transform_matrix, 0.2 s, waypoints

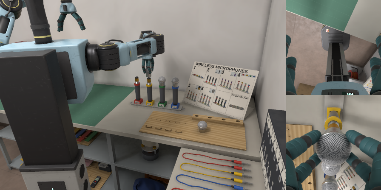R 575 -385 1035, 0 0 -100, 96 -28 0, 32, tips 19 -24 130, 19 24 130, -19 24 131, -19 -24 130. L 482 38 1338, 0 0 -100, 0 -100 0, 112, tips 19 66 131, 19 -66 131, -19 -66 131, -19 66 131. Base. Camera -741 -406 1441, 91 5 -40, 2 -100 -6
right matrix: 0.282 0.959 -0.001 0.575 0.959 -0.282 0.004 -0.385 0.004 -0.002 -1.000 1.035; gripper: 0.032; thumb: 0.019 -0.024 0.130; index: 0.019 0.024 0.130; middle: -0.019 0.024 0.131; ring: -0.019 -0.024 0.130
left matrix: 1.000 0.000 -0.002 0.482 0.000 -1.000 0.001 0.038 -0.002 -0.001 -1.000 1.338; gripper: 0.112; thumb: 0.019 0.066 0.131; index: 0.019 -0.066 0.131; middle: -0.019 -0.066 0.131; ring: -0.019 0.066 0.131
base: 0.000 0.000 0.000

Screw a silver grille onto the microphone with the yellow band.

right matrix: 0.280 0.960 -0.003 0.575 0.960 -0.280 0.007 -0.385 0.006 -0.005 -1.000 1.027; gripper: 0.017; thumb: 0.018 -0.014 0.127; index: 0.019 0.008 0.125; middle: -0.019 0.008 0.125; ring: -0.019 -0.007 0.125
left matrix: 1.000 0.001 -0.001 0.482 0.001 -1.000 0.001 0.038 -0.001 -0.001 -1.000 1.338
